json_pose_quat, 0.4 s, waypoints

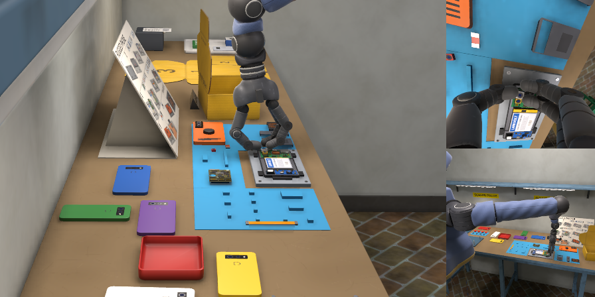R 786 -477 23, -19 5 -98, -90 -40 16, 4, tips 0 -15 160, 15 8 159, -15 14 161. Base. Camera 514 1229 622, 20 -92 -33, -97 -22 3
{"arm": {"position": [0.786, -0.477, 0.023], "rotation": [0.031, 0.832, -0.546, -0.095], "gripper": 0.004, "thumb": [0.000, -0.015, 0.160], "index": [0.015, 0.008, 0.159], "middle": [-0.015, 0.014, 0.161]}, "base": [0.000, 0.000, 0.000]}

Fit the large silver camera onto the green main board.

{"arm": {"position": [0.789, -0.480, 0.020], "rotation": [0.016, 0.833, -0.551, -0.053], "gripper": 0.000, "thumb": [0.000, -0.012, 0.158], "index": [0.015, 0.009, 0.159], "middle": [-0.015, 0.008, 0.157]}}
